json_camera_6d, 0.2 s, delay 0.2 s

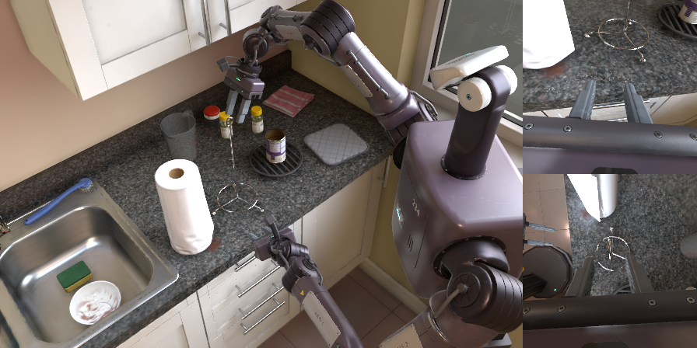R -75 -167 1461, -29 85 45, -64 -51 57, 40. L -4 172 1487, -39 -16 91, 88 -36 32, 36. Camera 1235, -4 -72 -69
{"right": {"position": [-0.075, -0.167, 1.461], "rotation": [-0.714, 0.121, -0.689, -0.639, -0.515, 0.571], "gripper": 0.040}, "left": {"position": [-0.004, 0.172, 1.487], "rotation": [-0.276, -0.920, -0.278, 0.877, -0.359, 0.319], "gripper": 0.036}}

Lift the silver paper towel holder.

{"right": {"position": [-0.089, -0.148, 1.461], "rotation": [-0.714, 0.120, -0.690, -0.638, -0.517, 0.571], "gripper": 0.040}, "left": {"position": [-0.004, 0.172, 1.487], "rotation": [-0.276, -0.920, -0.278, 0.877, -0.359, 0.320], "gripper": 0.036}}
